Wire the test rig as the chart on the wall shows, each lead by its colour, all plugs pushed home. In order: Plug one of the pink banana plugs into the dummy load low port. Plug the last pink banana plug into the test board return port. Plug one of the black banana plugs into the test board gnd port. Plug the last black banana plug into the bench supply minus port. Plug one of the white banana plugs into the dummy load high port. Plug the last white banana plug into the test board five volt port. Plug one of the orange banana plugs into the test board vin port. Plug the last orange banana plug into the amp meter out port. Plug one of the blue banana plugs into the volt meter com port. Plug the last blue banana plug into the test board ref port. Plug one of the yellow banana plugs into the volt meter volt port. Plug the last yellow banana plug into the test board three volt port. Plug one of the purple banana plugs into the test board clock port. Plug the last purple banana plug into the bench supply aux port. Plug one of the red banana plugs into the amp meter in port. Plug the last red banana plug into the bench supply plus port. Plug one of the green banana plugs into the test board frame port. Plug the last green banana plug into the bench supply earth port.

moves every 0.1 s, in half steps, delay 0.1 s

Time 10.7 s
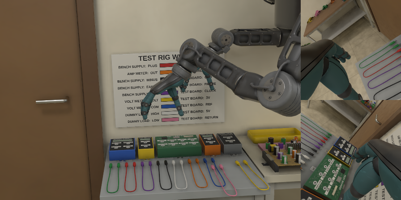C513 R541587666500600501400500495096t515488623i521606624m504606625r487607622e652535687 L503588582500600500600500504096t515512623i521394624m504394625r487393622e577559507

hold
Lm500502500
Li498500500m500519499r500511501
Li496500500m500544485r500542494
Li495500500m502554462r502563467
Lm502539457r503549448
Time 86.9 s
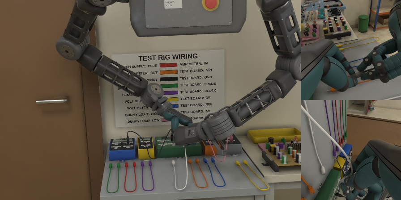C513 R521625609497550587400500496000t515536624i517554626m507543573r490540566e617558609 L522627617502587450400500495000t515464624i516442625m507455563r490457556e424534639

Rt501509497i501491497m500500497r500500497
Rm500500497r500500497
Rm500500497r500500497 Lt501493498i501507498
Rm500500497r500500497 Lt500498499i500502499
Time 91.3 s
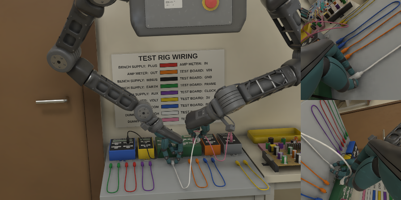C513 R532614599507574567401500511000t515537624i516553626m507545564r490542557e630551605 L512648628500600500400500499002t515466625i516441626m506456574r490460566e418543625

Lt500496500i501508499
Lt501497499i501505498
Lt501492497i502509496m500500498r500500498
Lt501489496i502512495m500500497r500500497
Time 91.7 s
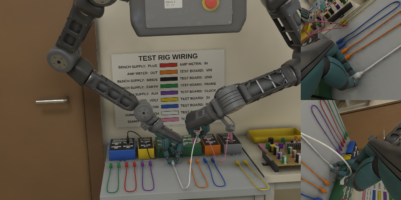C513 R532614599507574567401500511000t515537624i516553626m507545564r490542557e630551605 L512648628500600500400500499001t515465625i516443626m506456574r490460565e418543625

R500500500 Li502511496m500500497r500500497
R511498507498500501500 L496498499t501489496i502512496m500500497r500500497
R523494514493502502500e523478514 L497488497m500500497r500500497
R543490524487504503500e543460519 L499472498m500500497r500500497
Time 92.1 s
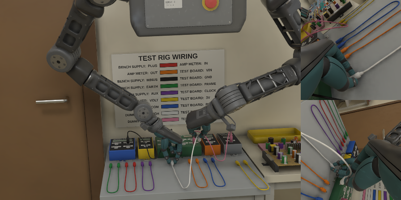C513 R535614601507577564401499512000t515537624i516553626m507545564r490542557e633549607 L512646627500600500400500499000t515465624i516444626m506456569r490460561e417542625

R561486534483506504500e561438518 L501460496
R580484543478508505500e579414514 L501448496496500499500m500500497r500499497
R590482550474510506500e585394505 L503440495492500500500
R592482559471510507500e582382496 L501438496485500500500
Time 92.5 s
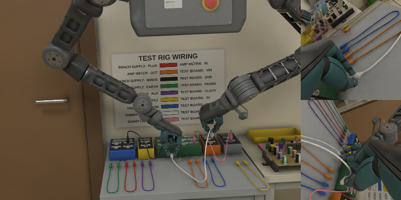C513 R550611609507585552401498517000t515537624i516553626m507545564r490542557e648532610 L512637627500600497400500499000t515465624i516444626m506456566r490459558e413538626

R590482567473510508500 L501438494482498499500m500500497r500499498
R575488579473510508500 L507440496480498499500
R557492593471512507500 L515442491477500500500
R537498605471512507500 L527448492477500500500
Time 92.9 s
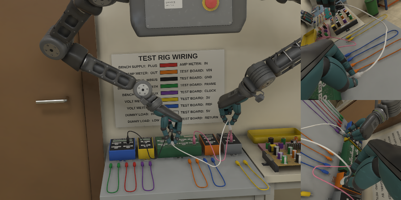C513 R565609624506594533403498525000t515537624i516553626m507545564r490542557e660510607 L513624625500599483400500498000t515465624i516444626m506456563r490458556e412530633

R521500611473510508500 L538458489478498498500
R513502611473510508500e489476557 L549472486478498498500
R510504612471510507500 L557484488477500500500
R512512613471510507500 L561494489477500500500
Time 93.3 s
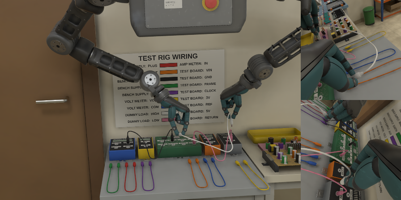C513 R569610646503599513405499532000t515537624i516553626m507545564r490542557e658504618 L522617622500595468400499497000t515465624i516444626m506456563r490458556e419529640

R511520608473510508500 L561500487478498498500e558516525
R511540587483508504500 L555502485480498499500
R508558564 L552500491482498499500
R503560530 L540500490486500498500t502489497i501511497m500499499r500499500
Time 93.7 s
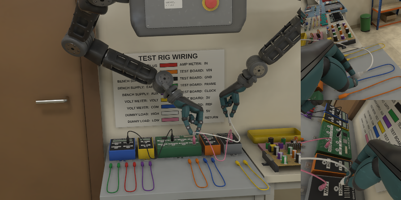C513 R571618665500600500407500536000t515537624i516553626m507545564r490542557e649502636 L535617619501589454400499496000t515465624i516444626m506456563r490458556e430533644

R499544510 L525502492490500499500
R499524504 L513502497
hold
L500500500
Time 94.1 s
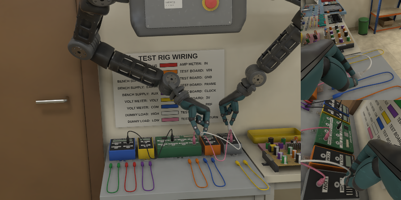C513 R571624666500600500407500536000t515537624i516553626m507545564r490542557e646506637 L538617618501586450400499496000t515465624i516444626m506455562r490457556e433535644

hold
hold
hold
hold
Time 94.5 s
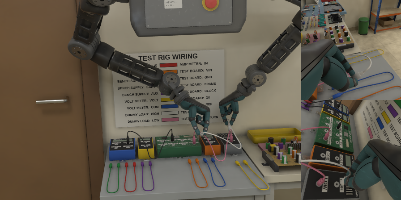C513 R571624666500600500407500536000t515537624i516553626m507545564r490542557e647506637 L538617618501587450400499496000t515465624i516444626m506455562r490457556e433535644

hold
R499510496501500502500
R501518494503500503500
R501520496
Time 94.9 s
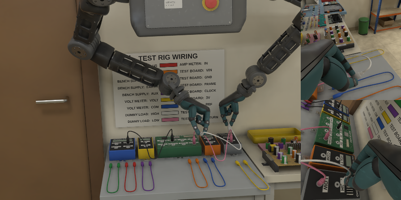C513 R571626665499600501407499536000t515537624i516553626m507545564r490542557e647509635 L538617618501587450400499496000t515465624i516444626m506455562r490457556e433535644

R497516503
R494512509
R497510505
R500506502
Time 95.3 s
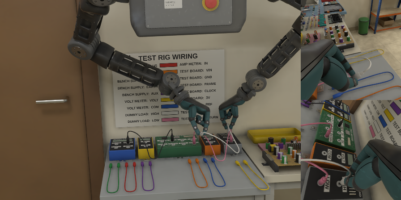C513 R570629666499600502407498536000t515537624i516553626m507545564r490542557e646511636 L538617618501587450400499496000t515465624i516444626m506455562r490457556e433535644

hold
hold
hold
R500506498
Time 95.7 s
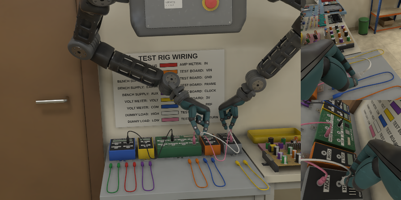C513 R570629666499600502407498536000t515537624i516553626m507545564r490542557e646511636 L538617618501587450400499496000t515465624i516444626m506455562r490457556e433535644

R503514495
R506522491
R508528492
R510534492
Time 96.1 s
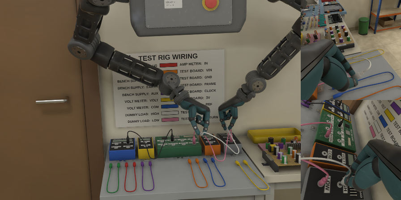C513 R569630666497600502407497536000t516539623i516556626m507545564r490542557e646513635 L538617618501587450400499496000t515465624i516444626m506455562r490457556e433535644

R515538491
R519540490t500503500i502487496m500500501r500500501
R525536492
hold
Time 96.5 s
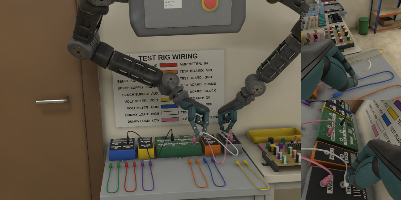C513 R572636665499600502407498536000t516543623i516553626m507545564r490542558e645516634 L538617617502587450400499496000t515465624i516444626m506455562r490457556e433535644

Rt500503499
Rr500501499
Rm500500499
hold
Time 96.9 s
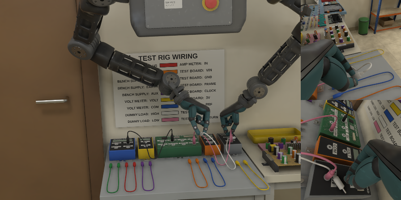C513 R571636665499600502407498536000t516542623i516553625m507545564r490543557e645516634 L538617618501587450400499496000t515465624i516444626m506455562r490457556e433535644

hold
R500492500500506500500t500501500i501495498m500500501r500499501
R500482498500512500500t499495501i500502500m500499505r500498504
R501476494498520500500t499489501i499510500m500497506r500499505
R503476495498526500500t499488501i499511500m499499507r500499506
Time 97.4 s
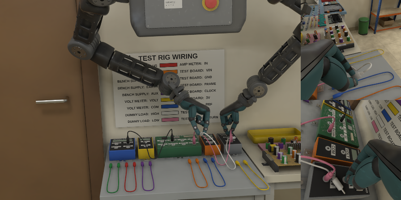C513 R571633665499600502409498542000t516539623i516554625m507544567r490541560e648517629 L538617618501587450400499496000t515465624i516444626m506455562r490457556e433535644

R508482492498530500500i499509500r500499505
R512488485498532500500m500501504r500499504
R515496483500532500500t500499500
R515500483500530500500
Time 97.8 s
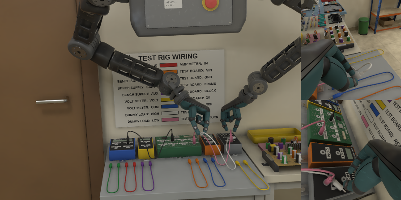C513 R573630662500600500421500561009t515529624i516564625m506543574r490540566e652521616 L538617618501587450400499496000t515465624i516444626m506455562r490457556e433535644

R511502488500520500500 Li502512495
R505500495
R502500500500502500500
hold
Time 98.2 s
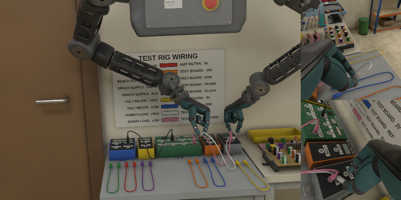C513 R575630661500600500428500570010t515529624i515565625m507543574r490540566e653522612 L538617618501587450400499496000t515465624i516444626m506455562r490457556e433535644

hold
R496512499
R496526501
R494532500
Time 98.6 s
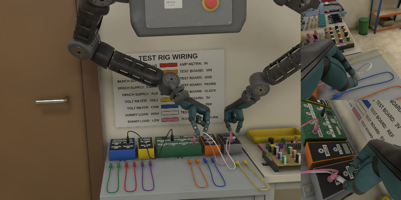C513 R575631660500600500428500570010t515529624i515565625m507543574r490540566e652524612 L538617618501587450400499496000t515465624i516444626m506455562r490457556e433535644

R498530501
R500522500
R502516500
R500510500
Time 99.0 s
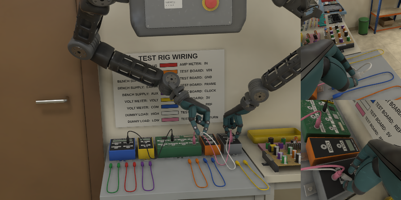C513 R575637661500600500428500570010t515529624i515565625m507543574r490540566e650528612 L538617618501587450400499496000t515465624i516444626m506455562r490457556e433535644

hold
R500500500
hold
hold
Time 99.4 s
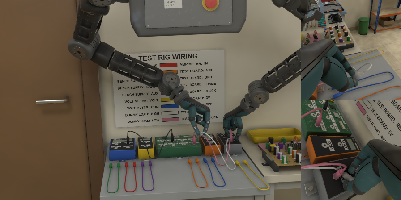C513 R574638661500600500428500570010t515529624i515565625m507543574r490540566e650528612 L538617618501587450400499496000t515465624i516444626m506455562r490457556e433535644

hold
R500502500t500504500i500496500
hold
Rt500504500i500496500
Rt500504500i500495500
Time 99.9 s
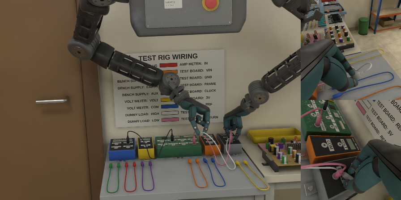C513 R574638661500600500428500570004t515533624i515561626m507543574r490540566e650528612 L538617618501587450400499496000t515465624i516444626m506455562r490457556e433535644

Ri500495500
R500500498t500503500i501495500
R500490498t500501500i501497499
R498474500t500505498i501493497m500500499r500500499
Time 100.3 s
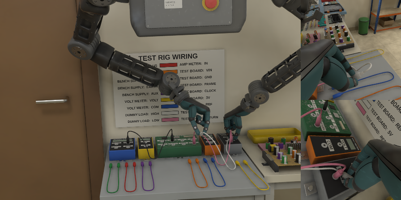C513 R574637660500600500428500570001t515535625i516559626m507543574r490540566e650528612 L538617618501587450400499496000t515465624i516444626m506455562r490457556e433535644

R497450503t501510497i502490496m500500497r500500497
R495434503
R491424502500496500500t501510497m500500497r500500497 L496500499502500500500
R482426497500492500500m500500497r500500497 L489500495
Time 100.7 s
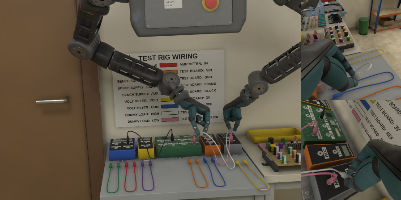C513 R573624661500600500428500569000t515535624i517557625m507544571r490540563e654520612 L538617617501587450400499496000t515465624i516444626m506455562r490457556e433535644

R462440486500484500500m500500497r500500497 L476500490506500500500
R443456471500474500500 L463498482510500501500
R427474454500466500500m500500497r500501497 L454498478514500502500
R426486442498464500500e483510533 L452500477515500500500
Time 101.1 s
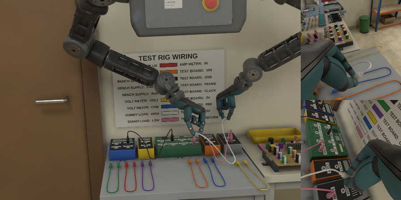C513 R561614654500600500415500553000t515536624i517557625m507544567r490541559e655517615 L530617614501591458400499496000t515465624i516444626m506455562r490457556e427532643

R437496426498464500500m500500497r500501497e485512527 L452500477515500500500i502510497
R449500417500464500500 L450500477514500502500
R457502408500464500500t502510497m500500497r500501498 L451498475514500502500
R460504405498464500500 L451498475515500500500
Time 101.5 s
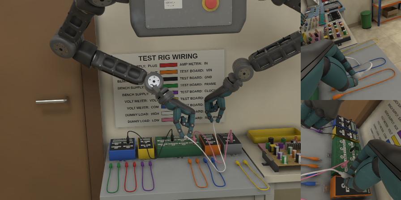C513 R551614639500600500405500533000t515536624i517557625m507544564r490542556e652520619 L521617610501594466400500496000t515465624i517444626m506455562r490457556e416532636

R462504406498464500500 L450500477515500500500
R462504406500464500500m500501499r500501500 L450500477514500502500
R464504408500464500500 L452500477514500502500
R465504410500466500500 L454500478514502502500
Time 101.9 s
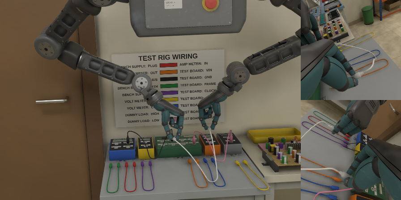C513 R544614619500600501400500507000t516536624i517557625m507545563r490543556e648525621 L511617606501597476400500495000t515465624i517444626m506455562r490457556e405531625

R471502428498478500500e479524511 L461500482512500501500
R479500447498490500500 L472500487508500500500
R489500472 L487500495
L496500499
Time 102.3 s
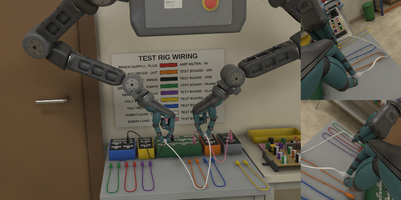C513 R539615607500600500400500496000t516536624i517557625m507545562r490543556e645530621 L504617603501598482400500496000t515465624i517444626m506455562r490457556e399529618

R501500502500500500500
L500500500
hold
R490514508 L496514509504500501500
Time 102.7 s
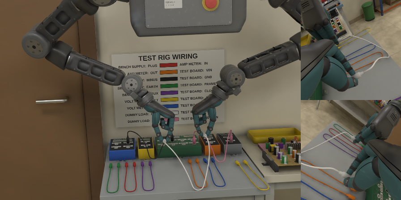C513 R539615607500600500400500496000t516536624i517557625m507545562r490543556e645530621 L504617603501598482400500496000t515465624i517444626m506455562r490457556e399529618

R474534520 L488532524508500500500
R455554532 L478552538515500500500
R442568539 L473566549518500501500
R440576542t502510497i500492498 L472576551518500501500
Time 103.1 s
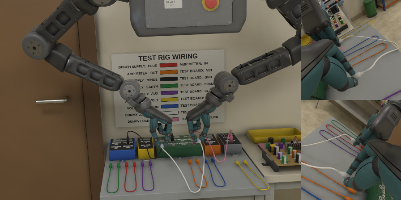C513 R531625613501600500400501496000t516536624i517557625m507545562r490543556e635537626 L501627610500600491400500496000t515465624i517444626m506455562r490457556e400531617

R441582543 L473580547516500500500
R454580534 L480576536512500501500
R472572520501498502500 L488568522
R490558508 L498552510
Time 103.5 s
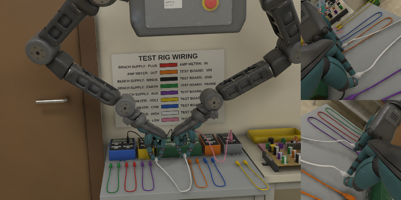C513 R521642620500600500400500495000t516536624i516558626m507545562r490543556e622546630 L496643619500600500400500496000t515465624i517444626m506455562r490457556e404536617

R499540504 L500536502
R500522500 L498520500
hold
hold
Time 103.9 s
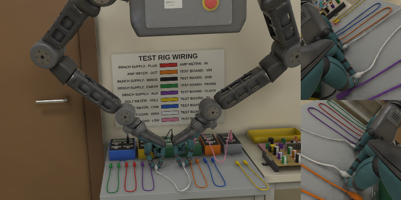C513 R521647620499600500400499495000t516536624i516558626m507545562r490543556e619548630 L496648619500600500400500496000t515465624i517444626m506455562r490457556e406538617

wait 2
Rt500508497 Lt502490497
Rt500504499i501496499 Lt501495499i500505499
Rt500499500i500501500 Lt500501500i500499500
Rt500498500i499502500 Lt500502500i500498500
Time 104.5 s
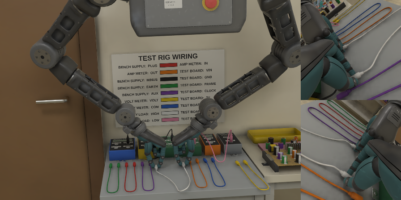C513 R521647620499600500400500495001t516535624i516559626m507545562r490543556e619548629 L496648619500600500400500496001t515466625i516443627m506455562r490457556e406538617

Rt500496500i499504500 Lt500504500i500496500
Rt500491500i499509499m500499503r500499503 Lt500505499i499493499m500501503r500501503
Rt500493500i500507499m500499504r500499505 Lt500504500m500501504r500501505
Rt499496500i500504500m500499508r500499505 Lt499500500i499496499m500501508r500501505
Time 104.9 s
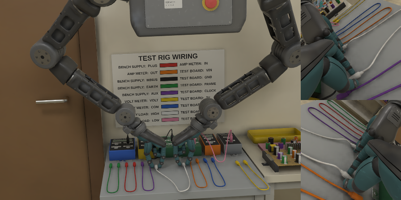C513 R521647620499600500400500495010t516529624i515565625m507544564r490542558e619548629 L496648619500600500400500496008t515470624i516438626m506456564r490458558e406538617

Rm499500505r500499505 Lt500498500i499500500r500501505
Rr500499505 Li500502500r500501505
Rm500500502r500499504 Li500502500m500500502r500501504
R500490500m500500502 Lm500500502
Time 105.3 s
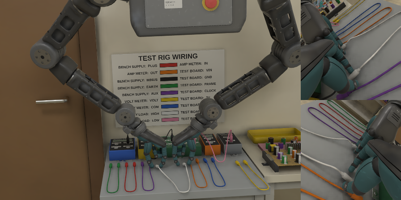C513 R521647620500600500400500495014t515527624i515568626m506543570r490541564e619548629 L496648619500600500400500496007t515469624i515437625m507456571r490459564e406538617

R500470500m500500502e510488511 Lm500500502
R499456496508500500500m500500502 Lm500500502
R500450492521500499500m500500502
R500454484529500499500m500500502 L500498498
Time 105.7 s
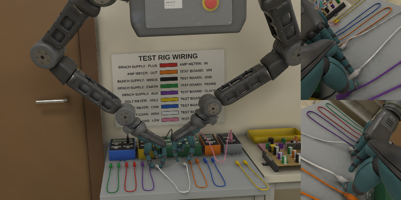C513 R521641620499600505400500495013t515527624i515567626m506543572r490541566e623547627 L496648619500600500400500496006t515469624i515437625m507457573r490460566e406538617

R500458484535500501500 L500496498
R501460482537500501500 L500484502
R502462476537500501500 L500468500
R501464471539500502500 L504456501
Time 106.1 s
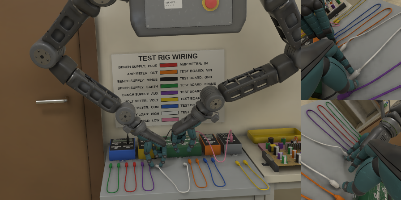C513 R521631617499596529400500495013t515527624i515567626m506543574r490541566e629550613 L496645619500600500400500496006t515469624i515437625m507457574r490460566e405536617

R500466469541500502500 L510454502
R501468465541500502500e505512439 L524464504
R501470463541500500500 L536476505e513504514
R502476459541500500500 L545488510e525514517
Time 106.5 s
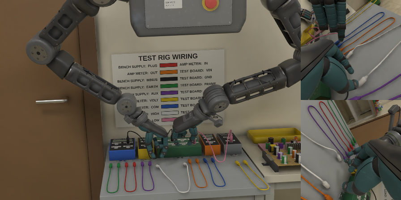C513 R521623610498582557400501496013t515527624i515567626m506543574r490541566e630552600 L501637620500600500400500496006t515469624i515437625m507457574r490460566e404535618

R501482455541500502500 L547498510e531522516
R500490451539500502500 L548506506e533526515
R500494451539500502500 L549506509e534524513
R501496457537500501500 L547504508e534522511
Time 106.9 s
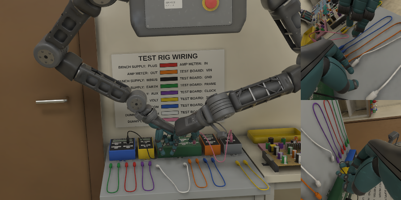C513 R521620602498565576400500496013t515527624i515567626m506543574r490541566e628555590 L510637621500600500400500496006t515469624i515437625m507457574r490460566e411540621

R501500463531498502500 L541504509e530520510
R500500477520498501500 L538504506e529518509
R499500489 L535504507e529516509
L528502505e521510507
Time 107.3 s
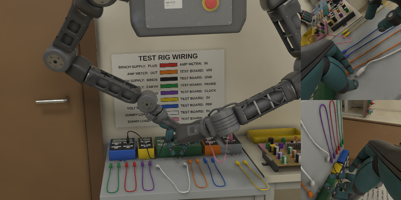C513 R521619596496550587400500496013t515527624i515567626m506543574r490541566e625556586 L518638623500600500400500496006t515469624i515437625m507457574r490460566e417543624

Le510504502
hold
hold
L500502500498498500500
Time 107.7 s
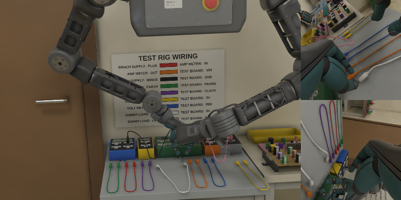C513 R521619596496550587400500496013t515527624i515567626m506543574r490541566e625556586 L521638623500600500400500496006t515469624i515437625m507457574r490460566e419544624

L504512499486494497500
L506522500472490495500
L508524502466488495500
L508526502468488498500
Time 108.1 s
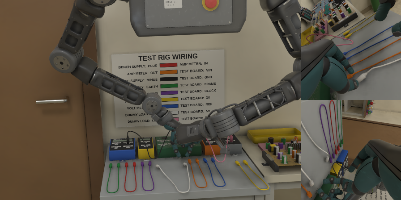C513 R521619596496550587400500496013t515527624i515567626m506543574r490541566e625556586 L522641622503599484401501490006t515469624i515437625m507457574r490460566e423542630

L504530501480492499500
L502530500
R500500500 L500524498
L500518498
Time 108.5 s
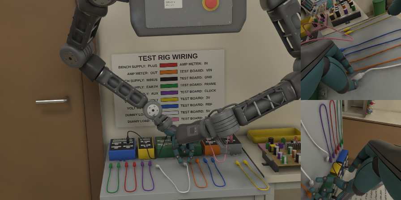C513 R521619596496550587400500496013t515527624i515567626m506543574r490541566e625556586 L523647622504597475401501486006t515469624i515437625m507457574r490460566e429542635

hold
hold
hold
hold
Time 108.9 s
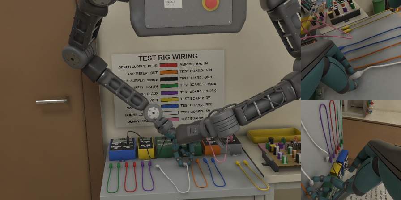C513 R521619596496550587400500496013t515527624i515567626m506543574r490541566e625556586 L523648622504597475401501486006t515469624i515437625m507457574r490460566e430542635

Lt499497500i500503500
Lt499496500i500505500
Lt500496500
Lt500495500i501505500
